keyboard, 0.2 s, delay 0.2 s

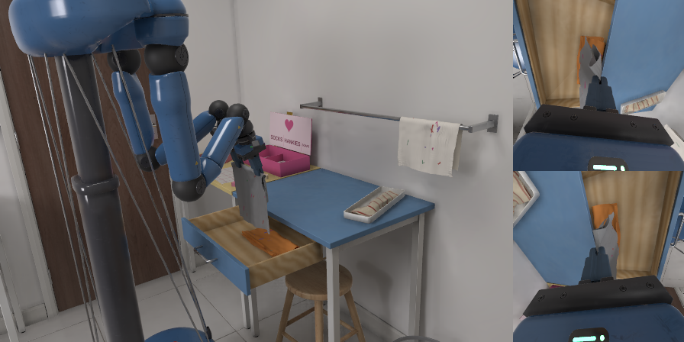R -23 429 1425, 25 96 16, -82 29 -50, 2. L -96 428 1545, 25 96 15, 82 -29 50, 2. Base. Camera 1431, -2 29 96, 100 7 0

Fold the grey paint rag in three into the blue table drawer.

R> a6 f17 s4 k1 j1 L> a6 f17 s4 k1 j1 z2
